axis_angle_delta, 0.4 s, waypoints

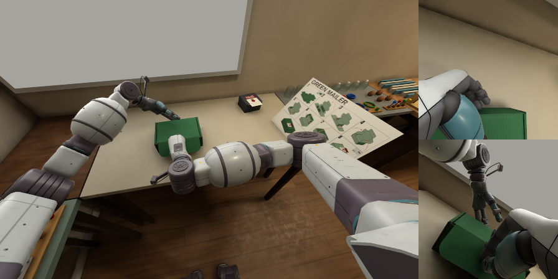R 592 62 76, 52 2 -86, 86 2 52, 0, tips 21 53 152, 30 68 155, 6 63 154. L 783 67 106, -43 -78 -45, -70 -3 72, 80, tips 21 -8 153, 30 -108 155, 6 -108 155. Base. Head -10 50. Camera 173 -14 619, 63 -11 -77, -17 -98 0

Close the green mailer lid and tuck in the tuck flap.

right position: 0.4 0.0 -1.4; rotation: 0.00 -1.00 0.02 7.5; gripper: 0.0; thumb: 0.0 0.0 -0.1; index: 0.1 -0.2 0.0; middle: 0.0 -0.1 0.0
left position: 0.1 0.0 -0.1; rotation: -0.21 0.97 -0.08 0.1; gripper: 8.0; thumb: 0.0 0.0 0.0; index: 0.0 0.1 0.0; middle: 0.0 0.0 0.0
base: 0.0 0.0 0.0
